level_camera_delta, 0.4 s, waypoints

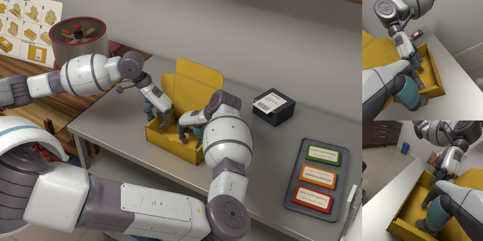R 16 1061 1076, -1 100 1, -81 -1 59, 23, tips 21 28 153, 22 88 155, 9 55 93. L -104 1037 1154, -7 100 4, -92 -8 38, 6, tips 21 -37 153, 24 -72 152, 9 -56 79. Base. Camera 1085, -1 66 75, 100 2 0

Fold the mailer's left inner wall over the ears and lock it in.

R500521500500500503505t501496501i500501500m500500500 L499538503504500514494t504470490i504523491m500500500 B500500500
